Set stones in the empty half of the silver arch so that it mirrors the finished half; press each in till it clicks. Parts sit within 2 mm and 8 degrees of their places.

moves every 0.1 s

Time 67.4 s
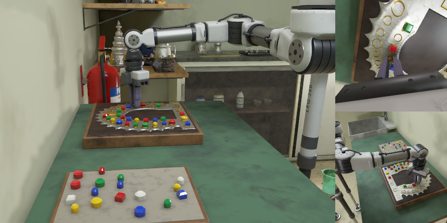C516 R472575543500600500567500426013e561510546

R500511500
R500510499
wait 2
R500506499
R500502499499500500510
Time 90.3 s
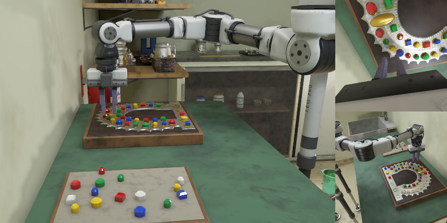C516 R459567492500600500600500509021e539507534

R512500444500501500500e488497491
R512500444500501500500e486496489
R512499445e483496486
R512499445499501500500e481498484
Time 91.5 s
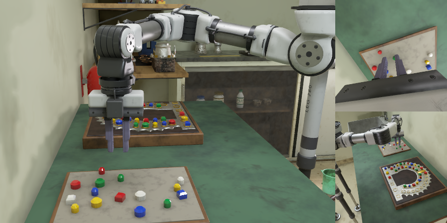C516 R476568423500600500600500504021e514504506

R506518475
R503517488
R501511496
R500505500
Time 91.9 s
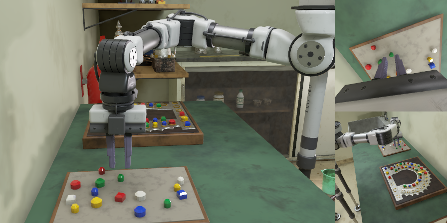C516 R477574418500600500600500503021e511507501

R500502500
hold
hold
hold
R500507500
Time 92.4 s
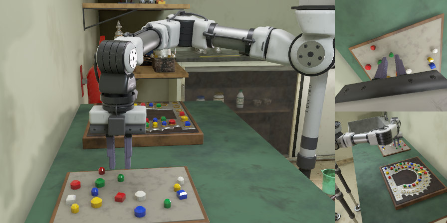C516 R477575418500600500600500503021e511508501

R500514500
R500515500
R500512500e499504499
R500508500e500499500
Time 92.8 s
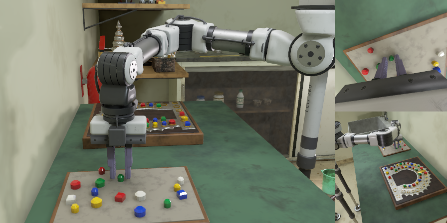C516 R477581418500600500600500503021e510510501

R500504500
hold
hold
R500500500500500500479
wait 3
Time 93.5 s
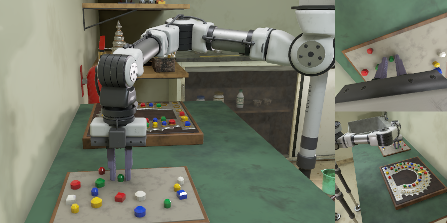C516 R477581418500600500600500503018e510510500

hold
hold
hold
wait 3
R500492500
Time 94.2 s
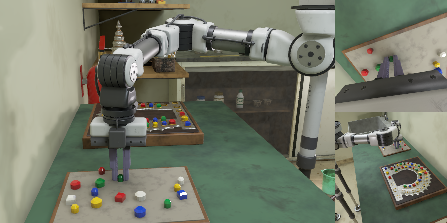C516 R477581418500600500600500503013e510510500

R500482501
R499470507
R497463516500501500500
R494468531e515483520
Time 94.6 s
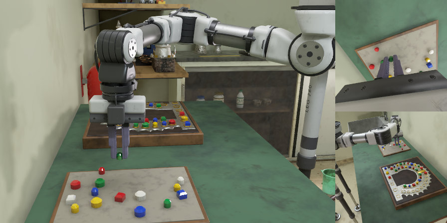C516 R476568423499600500600501503013e512505503

R491479545500501500500e521489529
R490491553500502499500e524495532
R489498555
R489500555
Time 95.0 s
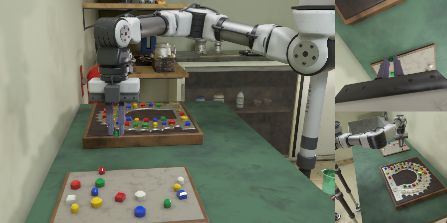C516 R471564445500600499600500501013e522503517

R489500555500501500500e524503526
R490501555e524500523
R490501555501501500500e523502521
R490500555501502500500e521503518
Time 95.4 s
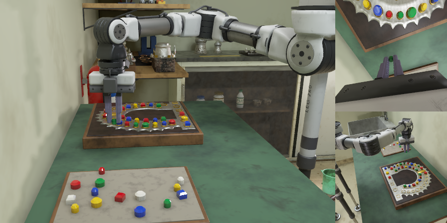C516 R466565469500600500600500499013e532504527

R489500556e520502516
R489501556e517502513
R489500555500501500500e515503511
R489500555e515502510
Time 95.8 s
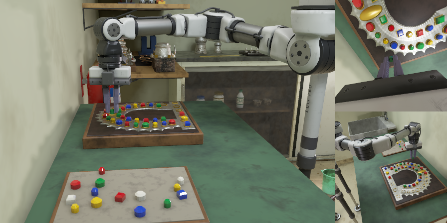C516 R461565492500600499600500497013e539505534

R490500555501502500500
R490500555
R489501555e507504504
R489501554500501500500e504503502
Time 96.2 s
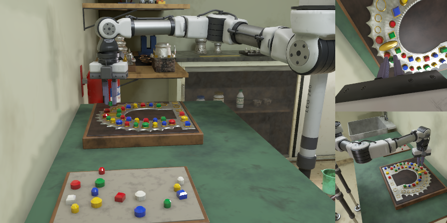C516 R456565516500600500600500496013e542507536

R490502552e500503500
R492507542e498505499
R494511530501501501500
R496511515
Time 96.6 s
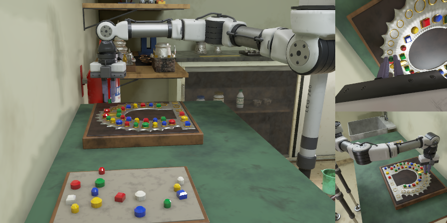C516 R452568532500600500600500494013e542509536

R499509505
hold
hold
R500500500
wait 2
R500504500
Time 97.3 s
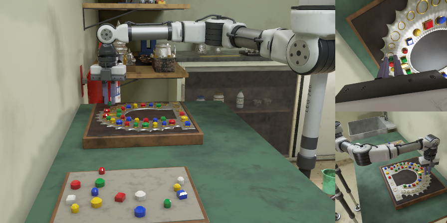C516 R452570533499600500600501494013e542511536

R499508500
R499510501
R500509501
R500507500
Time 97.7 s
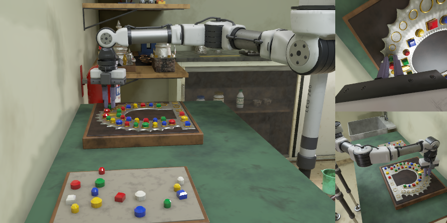C516 R452573533499600500600501494013e541513536

R500507500
R500507500
R500509500
R500510500
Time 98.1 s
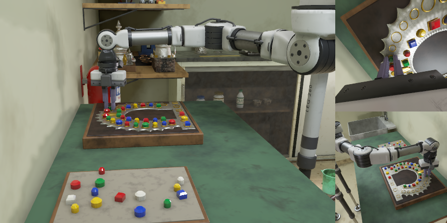C516 R452574533499600500600501494013e541514536

R500511500
R500511500
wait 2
R500506500
R500502500500500499510
R500501500500500499509e499496499
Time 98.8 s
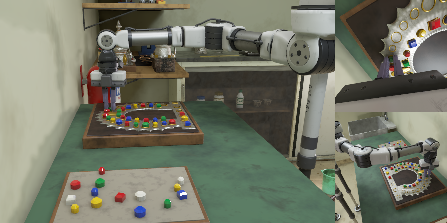C516 R452575533500600500600500494013e541514536

hold
hold
hold
hold
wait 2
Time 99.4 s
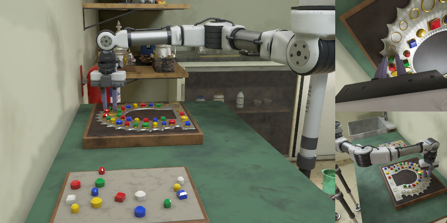C516 R452575533500600500600500494022e541513536

hold
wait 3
R500492500
R501485497
R506481486
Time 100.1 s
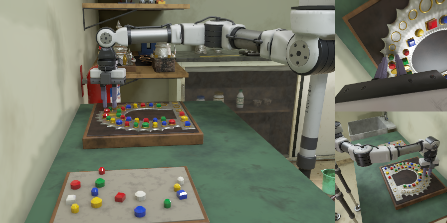C516 R452572532500600500600500494022e541512536

R511483472
R516489460e510490505
R519496453e512490505
R521499451499500500500e509493504
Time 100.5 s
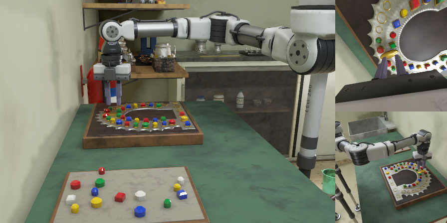C516 R459567517500600501600500494022e546507538

R521500450e504498502
R520500450e503497501
R520500450e499497499
R520500450e497496498
